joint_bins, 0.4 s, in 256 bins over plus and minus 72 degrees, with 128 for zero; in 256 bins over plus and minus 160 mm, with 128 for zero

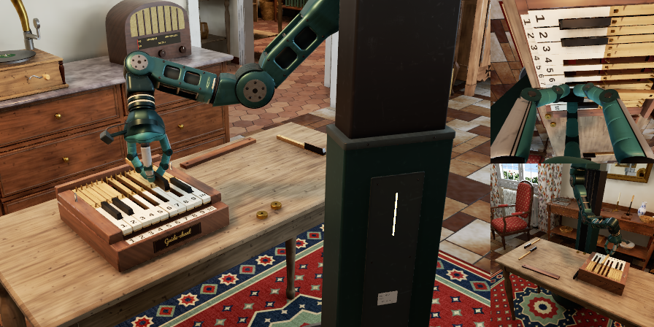R joints -82 37 71 40 -108 100, 85 486 160, 3 -3 -100, 100 -8 4, 12, tips 0 -13 151, 10 5 151, -16 9 153. Torso joints 716. Base. Camera -1086 486 680, 90 -17 -40, -20 -98 -3

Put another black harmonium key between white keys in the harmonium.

127 127 131 128 127 129 0 128 128 128 128 128 128 128 128 128 128 196 131 136
